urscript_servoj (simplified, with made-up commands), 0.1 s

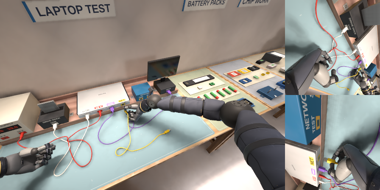R joints 73 17 -99 79 -85 32 -33, 558 129 863, 11 98 -16, 6 -17 -98, 2, tips 17 34 106, 18 56 109, 7 45 63, -10 43 56, -22 41 51. L joints -38 24 53 131 84 -83 99, 317 363 932, 56 -81 -18, -23 -36 90, 11, tips 18 -29 106, 17 -65 107, 6 -44 74, -10 -40 66, -21 -39 59. Torso joints 688. Base. Camera 132 3 1404, 72 2 -69, 3 -100 0
right: servoj([1.2743, 0.2999, -1.7361, 1.3851, -1.4826, 0.5533, -0.5800])
right: rq_move(250)
right: set_thumb([0.017, 0.034, 0.106])
right: set_index([0.018, 0.056, 0.109])
right: set_middle([0.007, 0.045, 0.063])
right: set_ring([-0.010, 0.043, 0.056])
right: set_little([-0.022, 0.041, 0.051])
left: servoj([-0.6547, 0.4146, 0.9208, 2.2917, 1.4609, -1.4461, 1.7329])
left: rq_move(227)
left: set_thumb([0.018, -0.029, 0.106])
left: set_index([0.017, -0.065, 0.107])
left: set_middle([0.006, -0.044, 0.074])
left: set_ring([-0.010, -0.040, 0.066])
left: set_little([-0.021, -0.039, 0.059])
set_torso([0.688])
set_base([0.000, 0.000, 0.0000])

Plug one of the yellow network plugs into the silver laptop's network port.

right: servoj([1.2686, 0.2787, -1.7187, 1.3425, -1.4560, 0.5702, -0.6168])
right: rq_move(255)
right: set_thumb([0.019, 0.043, 0.102])
right: set_index([0.021, 0.045, 0.103])
right: set_middle([0.007, 0.046, 0.063])
right: set_ring([-0.010, 0.044, 0.055])
right: set_little([-0.021, 0.041, 0.051])
left: rq_move(226)
left: set_thumb([0.018, -0.028, 0.106])
